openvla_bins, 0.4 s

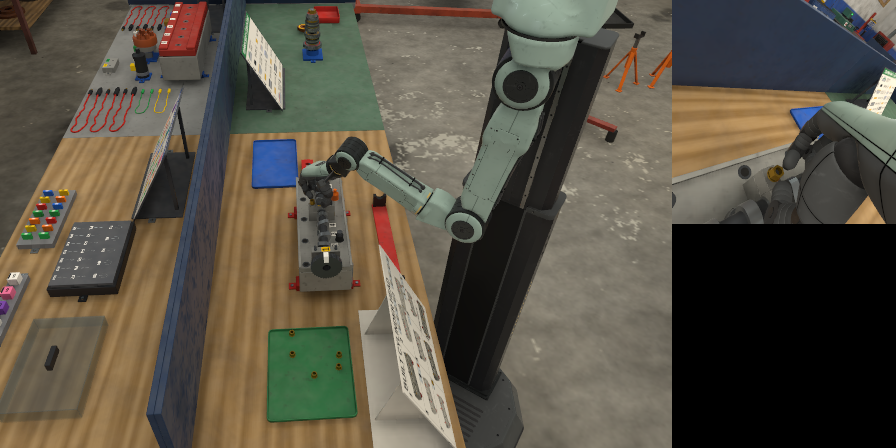R -61 -68 1652, -2 74 67, -67 -51 54, 8, tips 23 37 128, 24 74 130, 8 54 76, -14 52 68. Base. Camera 1247, 2 -74 -67

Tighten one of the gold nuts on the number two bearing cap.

113 130 125 127 128 128 16 128 129 129 128 128 128 128 127 135 128 127 134 128 128 128
